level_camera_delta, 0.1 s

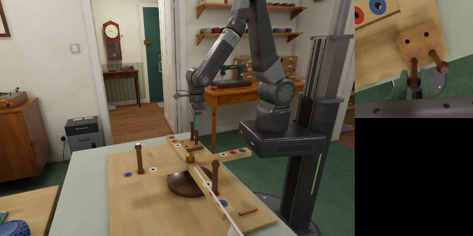R 77 346 857, 0 100 0, -7 0 100, 20. Base. Camera 470, -1 33 94, 100 3 0

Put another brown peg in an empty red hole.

R511466480500500500480 B500500500
